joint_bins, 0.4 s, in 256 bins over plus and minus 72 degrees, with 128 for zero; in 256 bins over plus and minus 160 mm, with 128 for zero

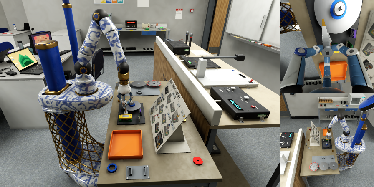R joints -28 21 -41 140 30 27 -12, 349 -51 918, 0 0 -100, 90 -45 0, 26, tips 0 -21 146, 18 10 146, -19 11 146. Torso joints 577. Base. Camera 593 -992 1512, -13 87 -47, 99 15 0

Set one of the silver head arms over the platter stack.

131 130 132 128 132 126 125 21 128 128 128 128 128 128 128 129 128 128 128 128 128
